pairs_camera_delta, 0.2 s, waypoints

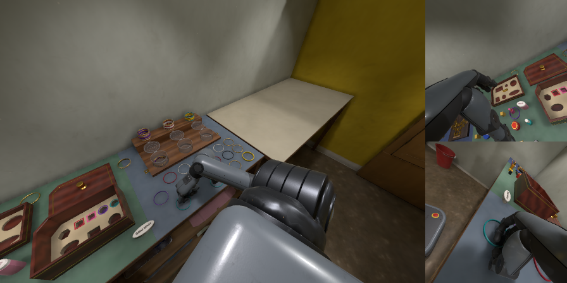R -111 258 658, 0 73 68, -85 36 -39, 3, tips 17 32 107, 25 60 109, 6 44 74, -13 40 66. L -554 193 156, 0 73 68, 81 40 -43, 96, tips 17 13 122, 29 -106 123, 6 -107 125, -18 -107 121. Base. Head -54 43. Camera 630, 0 -73 -68

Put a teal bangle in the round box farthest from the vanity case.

R: position x=+0 y=+2 z=+2 rotation rx=+0.2 ry=+0.4 rz=-0.1 grip=-3 thumb thumb_x=+0 thumb_y=+5 thumb_z=+0 index index_x=+0 index_y=-8 index_z=+0 middle middle_x=+0 middle_y=+0 middle_z=-1 ring ring_x=+0 ring_y=+0 ring_z=+0 | L: position x=+0 y=+0 z=+0 | base forward=+0 left=+0 turn_left=+0.0
